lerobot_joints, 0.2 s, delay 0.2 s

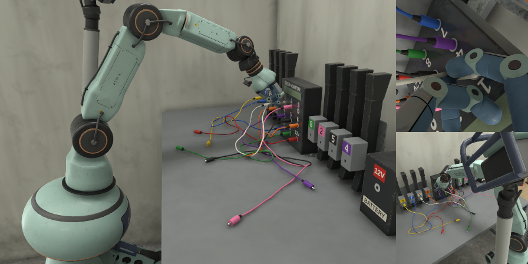R joints -17 15 88 -25 33 34, 620 134 146, 59 -2 -81, 81 -2 59, 21, tips 0 28 103, 8 -12 130, -9 -11 130. Torso joints 140. Base. Camera 202 -946 447, 9 94 -33, 99 -12 -6
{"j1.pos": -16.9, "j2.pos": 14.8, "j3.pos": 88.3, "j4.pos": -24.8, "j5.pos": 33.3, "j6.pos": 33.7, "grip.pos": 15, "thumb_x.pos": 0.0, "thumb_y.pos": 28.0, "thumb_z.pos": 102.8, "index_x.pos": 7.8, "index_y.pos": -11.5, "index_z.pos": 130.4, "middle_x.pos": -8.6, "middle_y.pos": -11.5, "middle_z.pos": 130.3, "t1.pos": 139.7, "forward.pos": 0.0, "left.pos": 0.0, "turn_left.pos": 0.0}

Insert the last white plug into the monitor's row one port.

{"j1.pos": -17.6, "j2.pos": 12.5, "j3.pos": 92.2, "j4.pos": -26.9, "j5.pos": 31.8, "j6.pos": 36.3, "grip.pos": 10, "thumb_x.pos": 0.0, "thumb_y.pos": 28.4, "thumb_z.pos": 102.3, "index_x.pos": -8.1, "index_y.pos": -3.1, "index_z.pos": 124.5, "middle_x.pos": 8.1, "middle_y.pos": -2.7, "middle_z.pos": 124.6, "t1.pos": 139.7, "forward.pos": 0.2, "left.pos": 0.0, "turn_left.pos": 0.0}
